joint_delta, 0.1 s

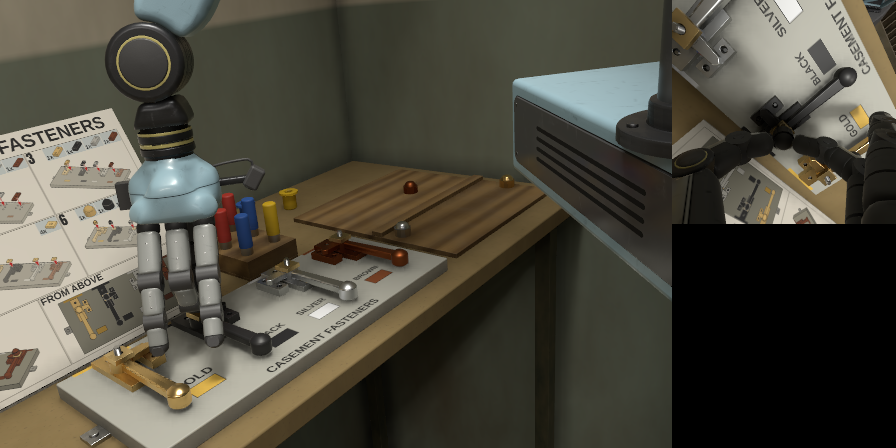R joints -41 50 29 107 -35 34 -91, 329 569 63, -7 0 -100, -100 -4 7, 21, tips 0 -24 158, 30 108 170, 0 20 161, -30 94 176. Torso joints 621. Base. Camera -372 403 401, 94 -1 -35, -6 -99 -11

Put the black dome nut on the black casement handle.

R537526560488424552275505t500497500i500501499m500503500r500500500 B500500500
